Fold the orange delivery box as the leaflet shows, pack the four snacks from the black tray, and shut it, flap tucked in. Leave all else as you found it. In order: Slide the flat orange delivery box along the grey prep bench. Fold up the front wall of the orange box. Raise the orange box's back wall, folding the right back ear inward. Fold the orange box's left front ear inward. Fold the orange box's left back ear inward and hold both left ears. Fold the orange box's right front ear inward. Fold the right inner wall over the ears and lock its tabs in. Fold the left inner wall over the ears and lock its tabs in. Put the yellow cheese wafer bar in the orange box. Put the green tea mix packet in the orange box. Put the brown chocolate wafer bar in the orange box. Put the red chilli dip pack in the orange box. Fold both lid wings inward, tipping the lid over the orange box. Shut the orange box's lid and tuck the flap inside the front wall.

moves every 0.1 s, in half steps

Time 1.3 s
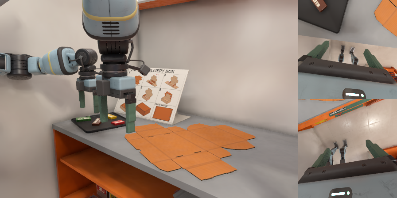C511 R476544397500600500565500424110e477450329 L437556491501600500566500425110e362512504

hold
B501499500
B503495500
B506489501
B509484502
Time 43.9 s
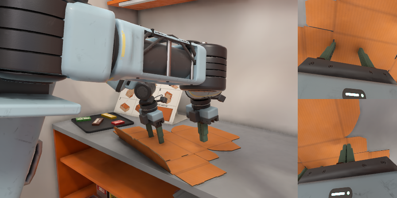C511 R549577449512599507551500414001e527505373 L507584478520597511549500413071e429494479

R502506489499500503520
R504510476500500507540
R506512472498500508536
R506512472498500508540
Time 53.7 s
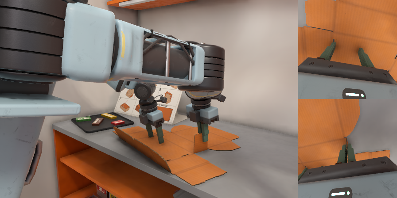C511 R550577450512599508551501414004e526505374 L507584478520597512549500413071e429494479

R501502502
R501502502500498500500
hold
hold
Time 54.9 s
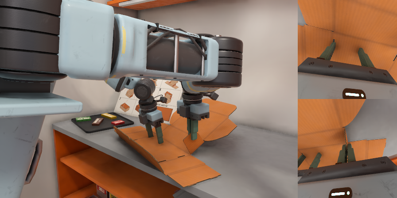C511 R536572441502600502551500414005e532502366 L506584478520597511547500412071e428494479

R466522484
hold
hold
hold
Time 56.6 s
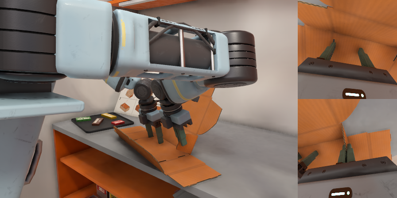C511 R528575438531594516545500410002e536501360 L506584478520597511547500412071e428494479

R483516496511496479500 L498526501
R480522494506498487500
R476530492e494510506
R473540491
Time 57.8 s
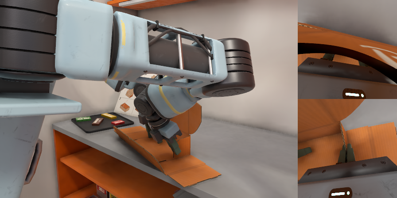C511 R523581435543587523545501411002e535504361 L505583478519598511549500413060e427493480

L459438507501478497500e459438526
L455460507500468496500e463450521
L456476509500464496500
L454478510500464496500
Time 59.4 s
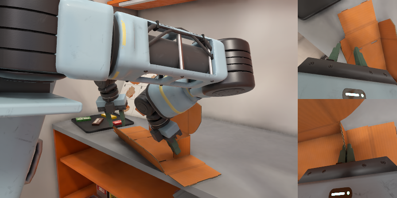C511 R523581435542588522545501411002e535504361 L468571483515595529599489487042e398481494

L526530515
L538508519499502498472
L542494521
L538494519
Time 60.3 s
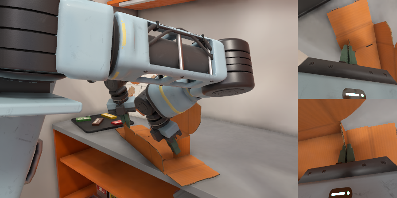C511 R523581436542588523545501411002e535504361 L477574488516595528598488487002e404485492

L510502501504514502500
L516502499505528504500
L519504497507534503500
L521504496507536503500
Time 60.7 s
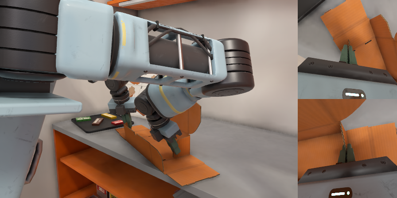C511 R523581436542588522545501411002e535504361 L479574488519595526595490469002e404485492

L520504494507536503500
L521502492507536503500
L520502490508536502500e511492495
L521500489507536500500
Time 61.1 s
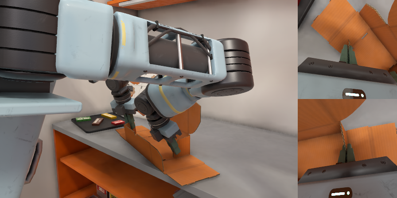C511 R523581436542588522545501411002e535504362 L482574487523594524583494444002e405484492

L520500487506534501500
L519502486506534501500
L518502484506536501500
L520502483506536501500
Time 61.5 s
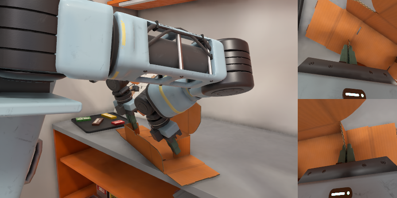C511 R523581436542588522545501411002e535504361 L485574484527594520565497424002e406484491

L517502482506534501500e511494495
L518502479504536500500
L517502478504536500500e504510500
L515502479504534500500e495516503
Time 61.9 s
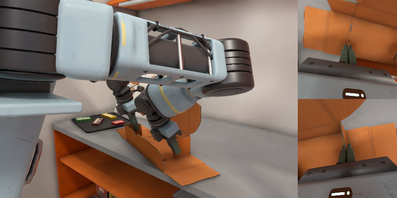C511 R523581436542588522545501411002e535504361 L487574482530594516544501410002e407483491

L515502479504534500500e497512502
L514502477504536500500e506506498
L513502475503536501500e508502497
L513502475502536499500e508502497
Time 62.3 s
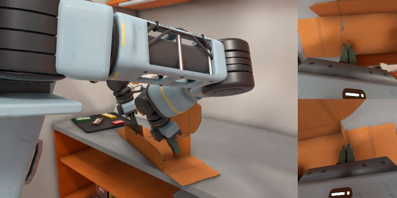C511 R523581436542588522545501411002e535504361 L488574478531595509515505401002e406485491

L511502476503536498500e503496498
L510502475503536498500
L510502475502536499500
L507502474502536499500
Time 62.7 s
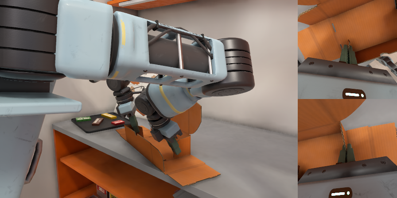C511 R524581435542588522545501411002e535504361 L488574475531595503488507401002e407484491

L507502474502536499500
L506502472502536499500
L505502473502536499500
L505502473501536497500e502496499
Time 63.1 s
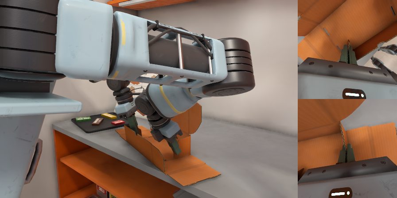C511 R524581435542588522545501411002e535504361 L487575471529596498462510408002e407485491

L503502475501536497500
L503502475502536499500
L501502476501534497500
L502502477499528498500
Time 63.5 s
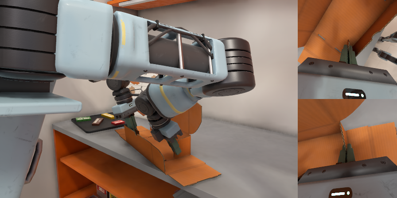C511 R524581435542588522545501411002e535504361 L486575468528596494441512420002e407484491

L507502484498508497500
L512500493495486496500
L515500498494474494500
L517498501494470494510e502494499
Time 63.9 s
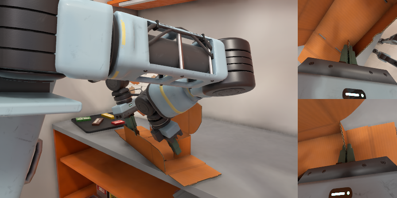C511 R524581435542588522545501411002e535504361 L486575469529596495448512415002e406485491

L517494504495466492505
L513490509496464490505
L503486517498464489500
L500480519498466489503
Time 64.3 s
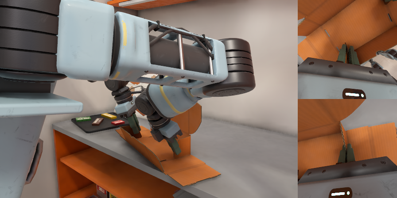C511 R524581435542588522545501411002e535504361 L488572471536593502473512404011e405483492

L501476516496466490500
L502470515496466490500
L501460516496464490500e483482503
L498458515496468490500
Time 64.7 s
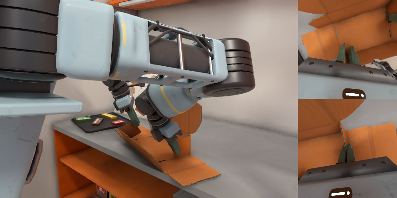C511 R524581435542588522545501411002e535504361 L488565474541590510501511401014e401481493

L499472510498480494500
hold
hold
hold
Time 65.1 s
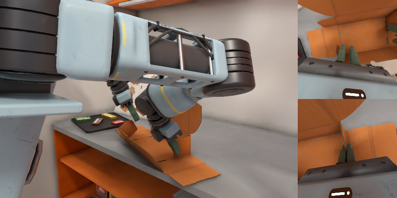C511 R524581435542588522545501411002e535504361 L488561475543589513510510401014e399480493

hold
hold
L501504502
hold
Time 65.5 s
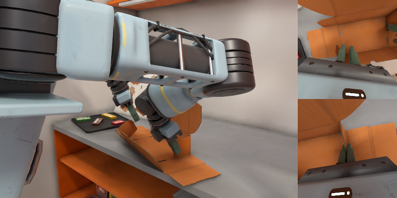C511 R524581435542588522545501411002e535504361 L488562475543589513510510401014e400480493

hold
hold
L505508537488498510497
L510516572475496520495
L516518585471498521500
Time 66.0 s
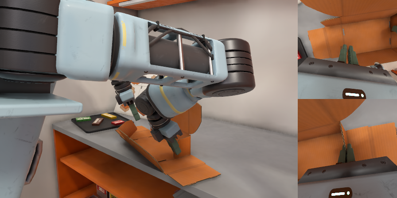C511 R524581435542588522545501411002e535504361 L489563483536593506511502401007e400481493

L516522585474500514492
L512534587476502499500
L511546585481506481500
L517546586486510471500
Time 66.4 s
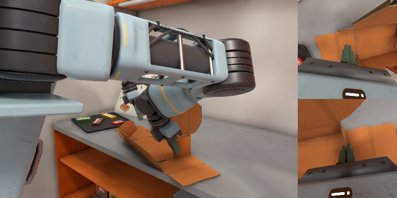C511 R524581435542588522545501411002e535504361 L492570501535593487508483402000e401494493

L523538582490512469500
L534522561495514473500
L542510544498514478500
L548502531499514479500
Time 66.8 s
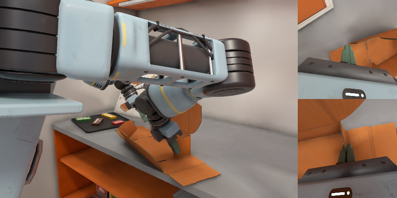C511 R524581435542588522545501411002e535504361 L498575515551583477494477403000e407509489

L555500501501510483500
L560498464501508487500e538508478
L530500450498504494500e493496504
L487502456497498499500e445488530
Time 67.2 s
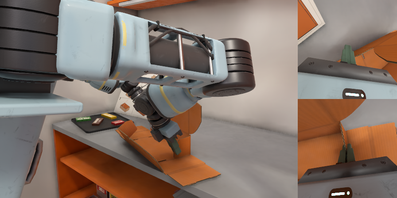C511 R524581435542588522545501411002e535504361 L508575510557578473486477404000e414511486

L457504461496492500500e420484539
L452502454494492502500
L459502446493490504500
L473504439495488508500
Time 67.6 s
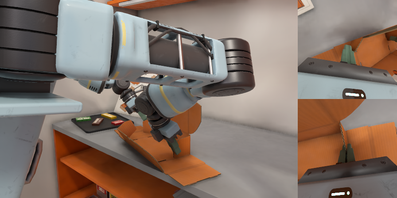C511 R523581436542588522546501411002e535504361 L500575502558577474491474404000e398507492

L488504436498486508500
L505502437501484509500e512454504
L522502441504484510500
L542502443508486509500
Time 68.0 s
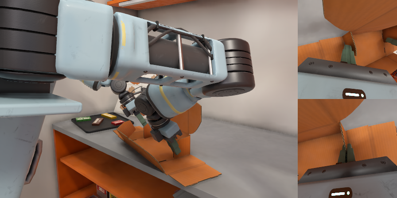C511 R523581436542588522545501411003e535504361 L499576487556581482506475403000e399499494

L553500460509490506500
L556498476505494504500
L546500490504498502500
L524500497
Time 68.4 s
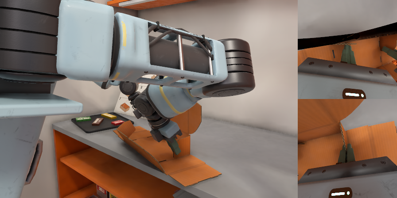C511 R523581436542588522545501411002e535504361 L510575481554584489511480403000e412495489

L507500500500500500500
hold
hold
L472474501503494498510
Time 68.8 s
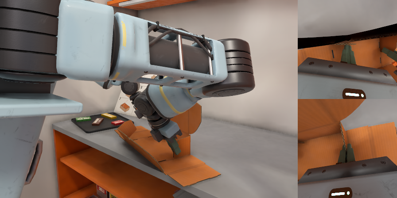C511 R523581436542588522545501411002e535504361 L510575480553584490512480403000e413495489

L442448501506488498531
L437436505510482496500e437432521
L450448508514478496537e447458514
L467468519516472499500
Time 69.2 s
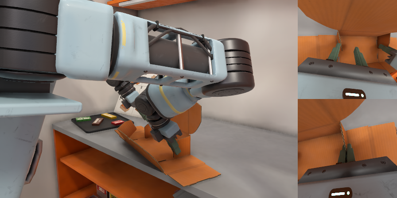C511 R523581436542588522545501411002e535504361 L498563481556582505526489404050e401483493

L479492527517470501523
L486518530517470504500
L487542527515474505500
L491570513508484502500
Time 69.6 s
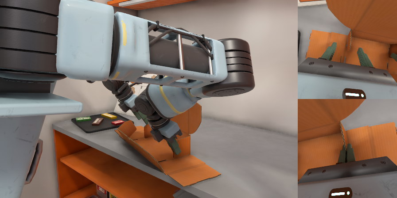C511 R523581436542588522545501411002e535504361 L494568487551582526545500411066e401485493

L494590499e518556495
L498580494e517546494
L503554498500502500492
L506538501
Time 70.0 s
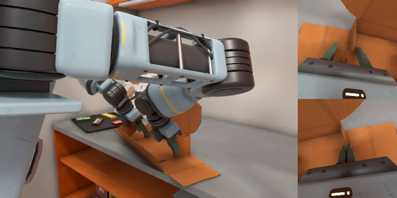C511 R523581436542588522545501411002e535504361 L495580487551582526545500411058e405494492

L510534505500500500479
L513530506
L510526505
L504524502
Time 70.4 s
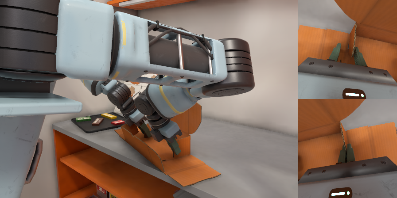C511 R523581436542588522545501411002e535504361 L498581488550583526545500411040e408494491

hold
hold
hold
L497502499502498496510
L497488499502498496517
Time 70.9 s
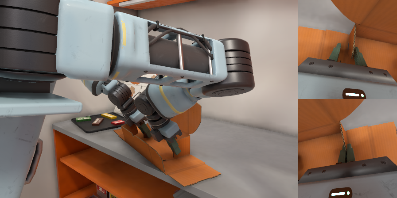C511 R523581436542588523546501411002e535504361 L498582488549583526546501411047e409494491

L493474497
L483472492501500494500e478482509
L474482488
L467496485501500497503
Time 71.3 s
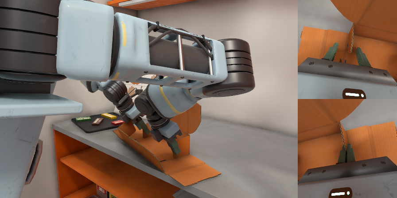C511 R523581436542588523546501411002e535504361 L494577486551582527546500411057e404492492

L469506484
L469514484501498497500
L478522488
L487530494
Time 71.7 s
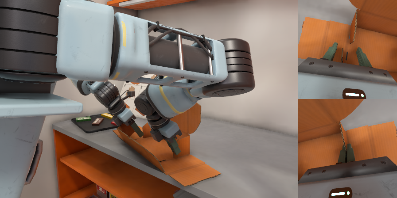C511 R523581436542588523546501411002e535504361 L488579483552581528547500412060e399495494

L493530497
L500528500
L507528503499500503500
L514526508499500503500
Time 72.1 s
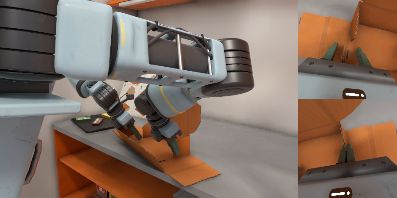C511 R523581436542588523546501411002e535504361 L487581482551582527546500411060e399496494

L519524512e520506494
L519524512502500499500e517508494
L516524511
L515522509
